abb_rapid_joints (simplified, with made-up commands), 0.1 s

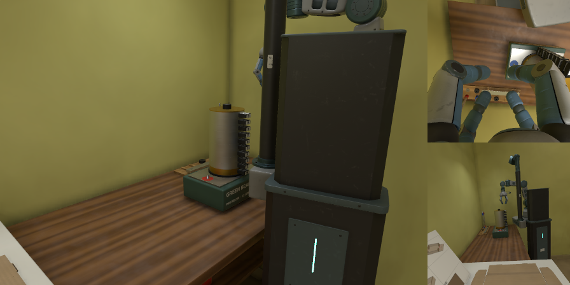R joints 25 -104 3 89 -5 89 -42, 268 259 396, 0 0 -100, -59 80 0, 43, tips 0 -31 158, 32 0 157, 0 31 157, -32 0 157. Torso joints 578. Base. Camera -830 -70 478, 85 45 -26, 46 -89 0
MoveAbsJ [25.1,-103.8,2.6,89.0,-5.5,88.6,-42.2], v10, fine, tool0;
g_MoveTo 43.5;
Set_thumb [0.0,-31.2,157.6];
Set_index [31.8,0.0,157.3];
Set_middle [0.0,31.3,157.0];
Set_ring [-31.5,0.0,157.3];
Set_torso [577.7];
Set_base [0.0,0.0,0.0];

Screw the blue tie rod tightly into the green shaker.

MoveAbsJ [25.1,-104.3,2.6,89.0,-4.5,88.6,-42.7], v300, fine, tool0;
g_MoveTo 43.4;
Set_thumb [0.0,-31.1,157.6];
Set_index [32.2,0.0,156.7];
Set_middle [0.0,31.7,156.7];
Set_ring [-32.0,0.0,157.1];
Set_base [47.2,0.4,1.1];
